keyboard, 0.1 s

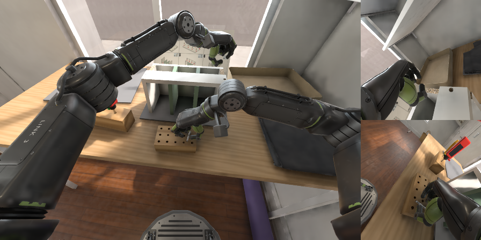R 23 402 282, 0 100 0, -97 0 22, 11, tips 18 29 107, 18 65 108, 6 44 74, -10 40 66, -21 39 60. L 170 227 520, 41 89 19, -80 45 -40, 7, tips 18 -31 106, 18 -63 108, 6 -44 74, -9 -40 66, -21 -39 59. Base. Head 0 47. Camera 453, 0 74 68, 100 0 0

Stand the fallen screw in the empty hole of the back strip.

R> f1
